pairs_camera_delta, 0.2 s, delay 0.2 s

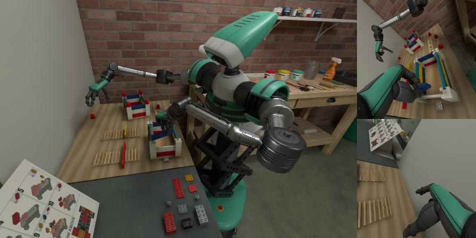R -459 -95 965, -13 91 38, -53 26 -81, 96, tips 15 -12 123, 23 102 126, 6 106 125, -10 40 66, -21 39 60. L -57 54 789, -14 83 54, 55 52 -66, 3, tips 15 -37 125, 24 -53 126, 6 -56 126, -10 -43 56, -22 -42 51. Base. Camera 1385, 3 -86 -52

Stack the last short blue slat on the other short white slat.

R: position x=+0 y=+0 z=+0 thumb thumb_x=+0 thumb_y=+1 thumb_z=+0 index index_x=+0 index_y=+4 index_z=-2 middle middle_x=+0 middle_y=+0 middle_z=-1 ring ring_x=+0 ring_y=+0 ring_z=+0 little little_x=+0 little_y=+0 little_z=+0 | L: position x=+17 y=+19 z=+12 rotation rx=-2.4 ry=+11.3 rz=+12.0 grip=-3 thumb thumb_x=+4 thumb_y=-18 thumb_z=-6 index index_x=-3 index_y=+13 index_z=-6 middle middle_x=+0 middle_y=+6 middle_z=-3 ring ring_x=+0 ring_y=+1 ring_z=+0 little little_x=+0 little_y=+0 little_z=+0 | base forward=+0 left=+0 turn_left=+0.0
